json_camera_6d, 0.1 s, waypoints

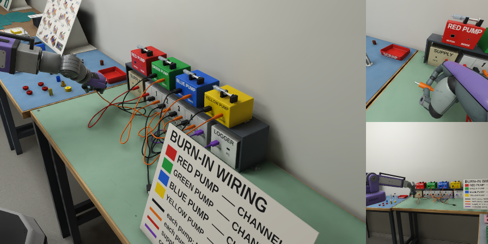R -366 -129 1505, -26 56 79, 83 -29 48, 0, tips 18 37 104, 19 58 104, 7 33 70, -8 29 65, -17 30 57. Base. Camera 1530, -1 -86 -51
{"arm": {"position": [-0.366, -0.129, 1.505], "rotation": [-0.494, -0.780, 0.385, 0.829, -0.289, 0.479], "gripper": 0.000, "thumb": [0.018, 0.037, 0.104], "index": [0.019, 0.058, 0.104], "middle": [0.007, 0.033, 0.070], "ring": [-0.008, 0.029, 0.065], "little": [-0.017, 0.030, 0.057]}, "base": [0.000, 0.000, 0.000]}

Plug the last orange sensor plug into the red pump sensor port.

{"arm": {"position": [-0.352, -0.137, 1.498], "rotation": [-0.407, -0.812, 0.419, 0.887, -0.242, 0.394], "gripper": 0.000, "thumb": [0.019, 0.041, 0.101], "index": [0.020, 0.052, 0.101], "middle": [0.007, 0.032, 0.071], "ring": [-0.008, 0.029, 0.063], "little": [-0.016, 0.031, 0.059]}, "base": [0.000, 0.000, 0.000]}
